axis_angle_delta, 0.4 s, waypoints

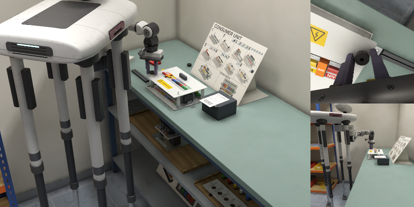R 477 -160 90, 0 0 -100, 3 100 0, 31. Base. Camera -1425 -893 1077, 81 31 -50, 34 -94 -3

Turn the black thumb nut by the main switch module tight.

position: 0.1 -0.1 0.0; rotation: 0.00 0.00 1.00 53.3
base: 0.0 0.0 0.0
